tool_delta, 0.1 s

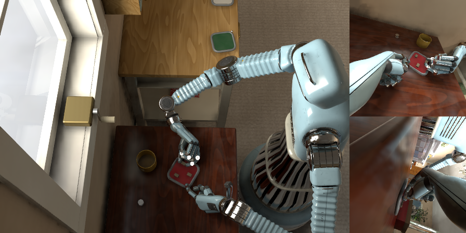R -6 1641 570, -42 44 -79, 89 2 -46, 0, tips 17 72 127, 16 105 127, 7 67 80, -9 62 68, -21 61 59. L 76 1616 462, 24 58 78, 89 -45 6, 0, tips 34 -119 85, 33 -166 127, 6 -63 69, -9 -58 63, -21 -58 57. Camera 2424, -3 90 43, 100 3 0

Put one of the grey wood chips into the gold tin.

R503499501500501500500t499502499i501496500m500500496r499500499l501500499 L498499502499500498500t500500500i496499499m500500500r500500500l501500500
